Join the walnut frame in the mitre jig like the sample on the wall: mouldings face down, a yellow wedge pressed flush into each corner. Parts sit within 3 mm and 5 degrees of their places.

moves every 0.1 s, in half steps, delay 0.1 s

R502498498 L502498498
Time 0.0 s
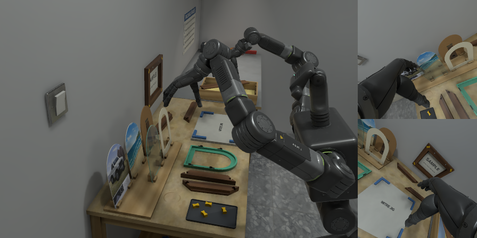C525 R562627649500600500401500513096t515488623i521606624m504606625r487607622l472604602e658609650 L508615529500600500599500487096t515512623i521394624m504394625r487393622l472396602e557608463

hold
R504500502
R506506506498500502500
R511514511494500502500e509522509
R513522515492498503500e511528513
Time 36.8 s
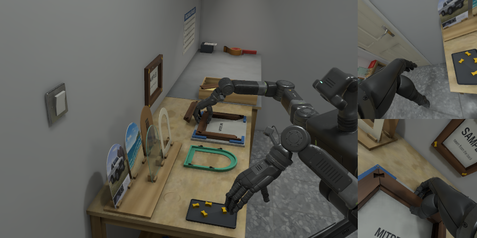C525 R538689647501600499401501517033t516521625i521569626m504569625r487568622l472565609e639647654 L553650438500600500596500527096t515512623i521394624m504394625r487393622l472396602e630633395

R502474500t500490499i500510500m500511500r500511500l500514500
R498454506t500491500i500510500m500510500r500511500l500515500
R490440535t499495500l500512500
R480440565500502500500
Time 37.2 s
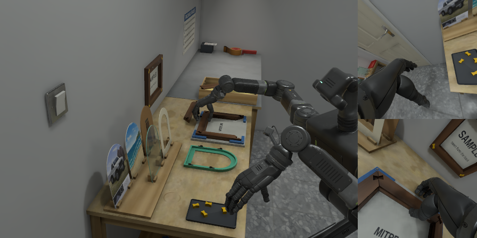C525 R537685647501600499401501517051t516513624i521578626m504579625r487579622l472578610e638647654 L553650438500600500596500527096t515512623i521394624m504394625r487393622l472396602e630633395

R473456598500504500500
R466478613502506500500
R464492623502506502500
R464502621502504502500
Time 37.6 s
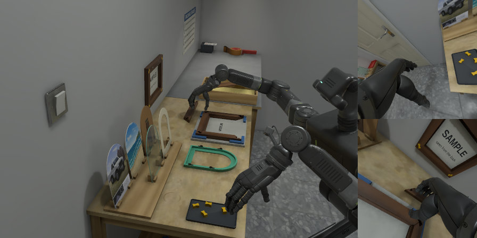C525 R532676665501600499402501519055t515512624i521581626m504581625r487582622l472584610e630647654 L553650438500600500596500527096t515512623i521394624m504394625r487393622l472396602e630633395

R468516612502504502500
R472530596502504500500
R482542563
R494546528
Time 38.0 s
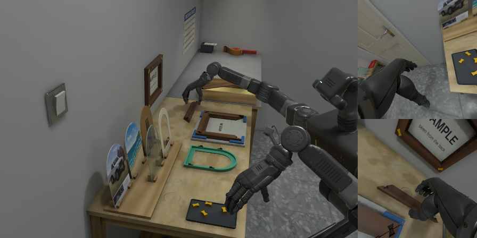C525 R525680687501600499402501522055t515512624i521581626m504581625r487582622l472584610e616649650 L553650438500600500596500527096t515512623i521394624m504394625r487393622l472396602e630633395

R501530508504502502500
hold
hold
hold
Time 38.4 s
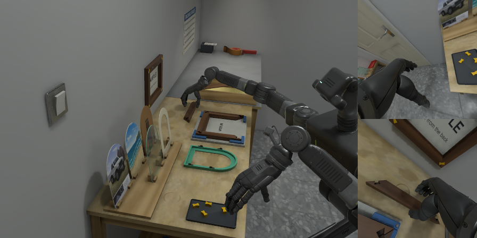C525 R524686691500600500403500523055t515512624i521581626m504581625r487582622l472584610e614649650 L553650438500600500596500527096t515512623i521394624m504394625r487393622l472396602e630633395

R502498498
R502508498t500506500i500495500m500495500r500495500l500497500
R502524498
R502530500t500506500i500495500m500495500r500495500l500497499
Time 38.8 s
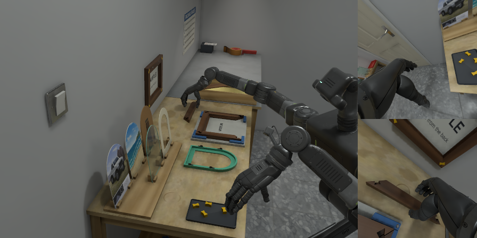C525 R523687691500600500403500523053t515513624i521580626m504580625r487581622l472583610e614649650 L553650438500600500596500527096t515512623i521394624m504394625r487393622l472396602e630633395

R504522500t500504500i500494500m500495500r500495500l500497499
R504510498t500504500i500494500m500495500r500495500l500496500
Rt500504500i500494500m500495500r500495500l500494500
Rt500504500i500494500m500495500r500494500l500494500
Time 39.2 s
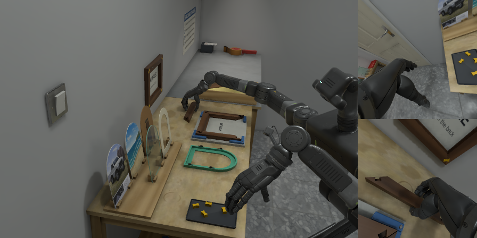C525 R524693691500600500403500523039t515519624i521572626m504573625r487574622l472579609e615650650 L553650438500600500596500527096t515512623i521394624m504394625r487393622l472396602e630633395

Rt500504500i500494500m500495500r500494500l500495500
Rt500500499i500494500m500495500r500494500l500495500
Rt500502500i500498500m500499500r500494500l500494500
Rt501514497i500494498m500498499l500493500
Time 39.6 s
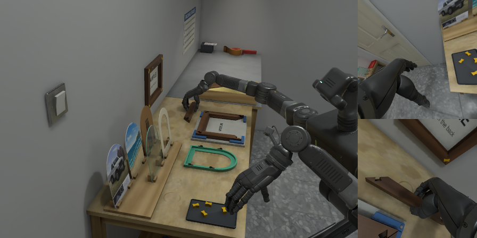C525 R524693691500600500403500523033t515520625i521567626m504569626r487567622l472572609e616650650 L553650438500600500596500527096t515512623i521394624m504394625r487393622l472396602e630633395

Rt502527493i499489496m500496498r500497499
Rt503534489i499485495m500492497r501495498
Ri499484495r501494498
R506484498i499482494m500490496r501494498l500499500
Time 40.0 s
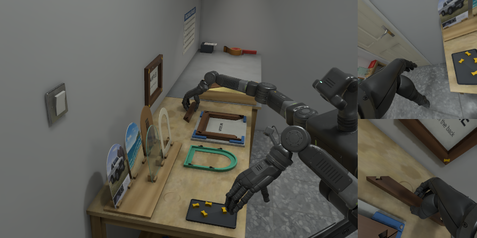C525 R524693691500600500403500522031t515523624i521567626m504569625r487566622l472565609e615650650 L553650438500600500596500527096t515512623i521394624m504394625r487393622l472396602e630633395

R516462497
R533436486
R556416470r500495499e559494516
R579418449500498500500e589496516
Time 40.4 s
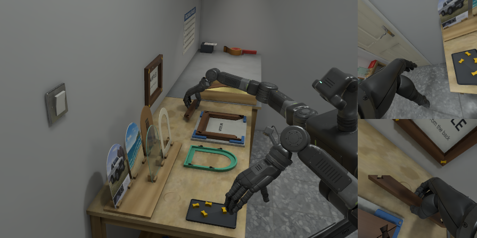C525 R526687690500600500403500523030t516523624i520567626m503569625r487565622l472564609e619649651 L553650438500600500596500527096t515512623i521394624m504394625r487393622l472396602e630633395

R593440425e609494515
R602468409498496500500e625494508
R603486401t501531490e624496498
R603496399498498500500e619500488
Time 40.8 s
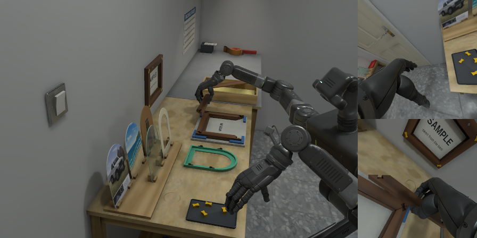C525 R543674677499600501402499521030t516523624i520567626m503569625r487565622l472564609e640647654 L553649438500600500596500527096t515512623i521394624m504394625r487393622l472396602e630633395

R601498397498496500500e611504482
R601496399e605504475
R603498399498496500500e602508469
R601504399t500531490r501494498e596512463
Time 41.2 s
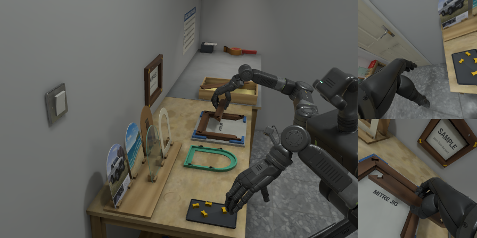C525 R564674657498600501402498519030t516523624i520567626m503569625r487565622l472564609e664648651 L553649438500600500596500527096t515512623i521394624m504394625r487393622l472396602e630633395

R596510403e591516460
R577524423498498498500e576520463
R549538451
R522536474
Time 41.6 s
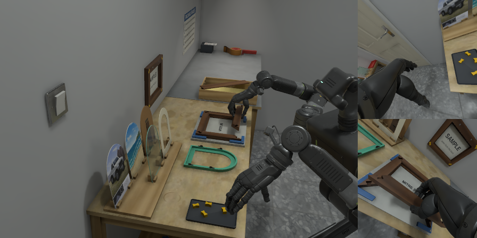C525 R583677639498600501402498518030t516523624i520567626m503569625r487565622l472564609e682651643 L553649438500600500596500527096t515512623i521394624m504394625r487393622l472396602e630633395

R507520491
R502504498500498500500
Rt499531490m501490496r501495498
hold
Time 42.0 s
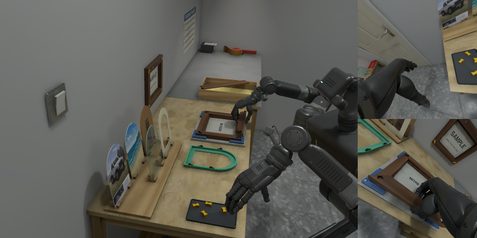C525 R585682636499600501402499518030t516523624i520567626m503569625r487565622l472564609e686652641 L553650438500600500596500527096t515512623i521394624m504394625r487393622l472396602e630633395

R500498498
R498508500500498500500
R496518500500496502500
R494520502
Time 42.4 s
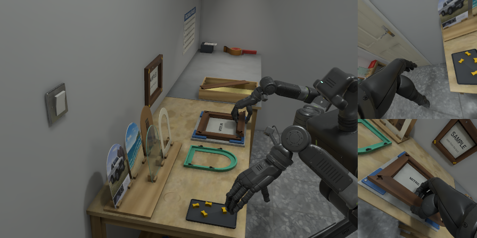C525 R585683636499600501401499517030t515523624i520567626m503569625r488566622l472564609e685653641 L553650438500600500596500527096t515512623i521394624m504394625r487393622l472396602e630633395

R492514501
R492508501
R494504500
R496506500
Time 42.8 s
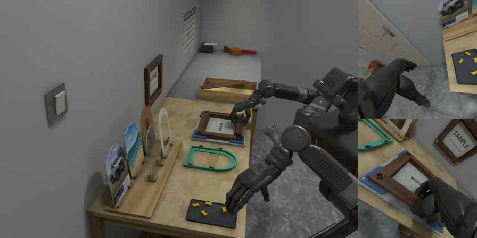C525 R584686636498600500401498515030t515523624i520567626m503569625r488566622l472564609e685653641 L553650438500600500596500527096t515512623i521394624m504394625r487393622l472396602e630633395

R500508500
R504508500500498500500r500496499
R506508500
R506506498
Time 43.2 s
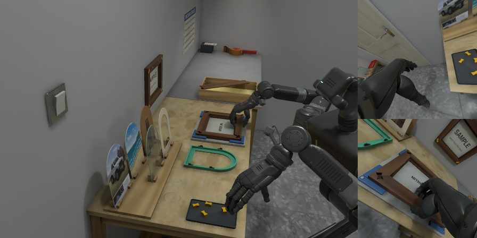C525 R583688636498600501401498515030t515523624i520567626m503569625r488566622l472564609e685654641 L553650438500600500596500527096t515512623i521394624m504394625r487393622l472396602e630633395

hold
R504500498
hold
Rt499529490m501489496r500495498
hold
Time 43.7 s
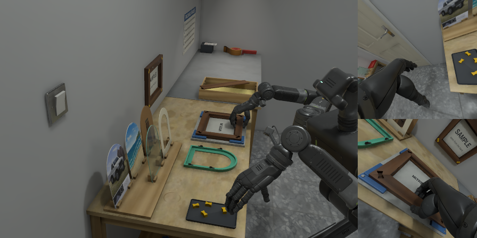C525 R583689636498600501401498515030t515524624i520568626m503570625r487566622l472564609e686654640 L553650438500600500596500527096t515512623i521394624m504394625r487393622l472396602e630633395

hold
R504486498
R504474498e496502502
R504466498
R504464498t498529490i501480493m501492498
R506472498
